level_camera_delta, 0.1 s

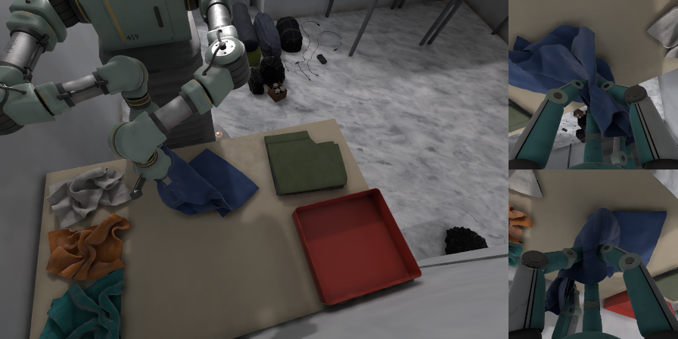R -276 698 427, 8 96 -27, 96 0 27, 7, tips 0 -20 143, 11 -2 146, -3 -2 146. L -243 699 312, -2 100 10, -96 0 -27, 2, tips 0 10 147, 6 -6 148, -8 -4 148. Base. Camera 897, 4 90 44, 100 -5 0

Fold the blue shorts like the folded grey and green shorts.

R473514495500500500520t500518491i464488471m532485470 L473514493497501500536t500471481i466522467m534519470 B500500500
